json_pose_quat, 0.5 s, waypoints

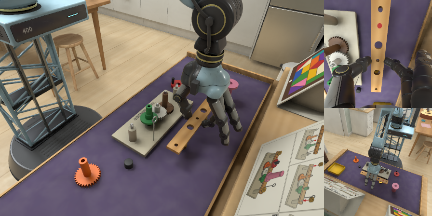R 823 -34 875, 1 0 -100, 100 -7 1, 30, tips 0 -29 175, 30 108 171, 0 24 178, -30 95 176. Camera 934 -464 1277, -35 67 -65, 87 49 4
{"arm": {"position": [0.823, -0.034, 0.875], "rotation": [0.001, 0.732, 0.681, 0.004], "gripper": 0.030, "thumb": [0.000, -0.029, 0.175], "index": [0.030, 0.108, 0.171], "middle": [0.000, 0.024, 0.178], "ring": [-0.030, 0.095, 0.176]}}

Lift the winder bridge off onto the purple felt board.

{"arm": {"position": [0.818, -0.034, 0.840], "rotation": [0.005, 0.732, 0.681, 0.002], "gripper": 0.016, "thumb": [0.000, -0.025, 0.174], "index": [0.030, 0.108, 0.170], "middle": [0.000, 0.019, 0.176]}}
